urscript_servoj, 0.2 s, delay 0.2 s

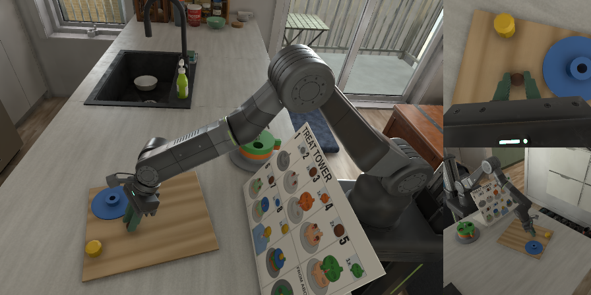R joints -8 59 59 19 39 -39, 776 90 33, 37 26 -89, 57 -82 0, 24. Torso joints 527. Base. Camera 559 536 697, -3 -76 -65, -100 0 5
servoj([-0.1470, 1.0266, 1.0241, 0.3289, 0.6875, -0.6739])
rq_move(199)
set_torso([0.527])
set_base([0.000, 0.000, 0.0000])

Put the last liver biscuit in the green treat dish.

servoj([-0.1461, 1.0260, 1.0207, 0.3265, 0.6937, -0.6724])
rq_move(213)
